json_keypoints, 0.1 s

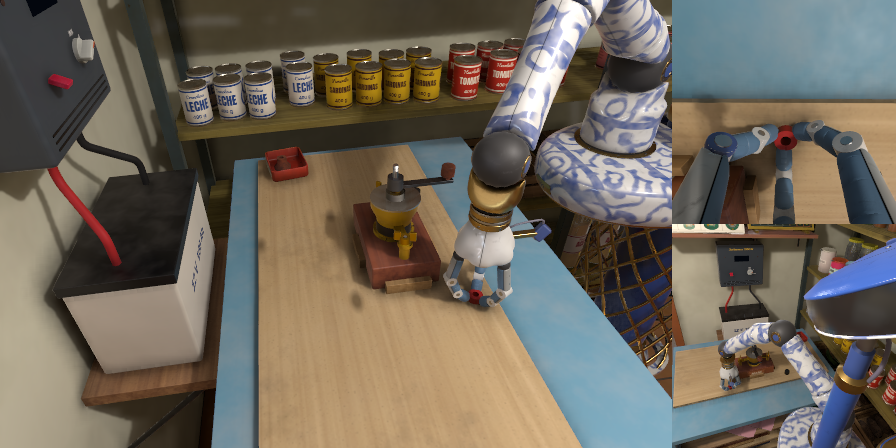R 489 314 30, 0 0 -100, 50 87 0, 18, tips 0 -15 147, 16 9 146, -14 8 146. Base. Camera 771 828 593, -9 -80 -60, -99 14 -5
{"arm": {"points": [489.2, 314.3, 150.0, 479.7, 297.7, 30.0, 498.6, 330.3, 29.9], "thumb": [0.0, -15.3, 146.5], "index": [16.2, 9.0, 146.3], "middle": [-14.5, 8.4, 146.1]}, "base": [0.0, 0.0, 0.000]}

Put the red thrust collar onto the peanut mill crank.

{"arm": {"points": [489.2, 314.4, 152.2, 483.6, 304.3, 32.2, 495.0, 324.0, 32.2], "thumb": [0.0, -6.7, 142.6], "index": [4.6, 3.0, 140.7], "middle": [-4.5, 2.4, 140.6]}}
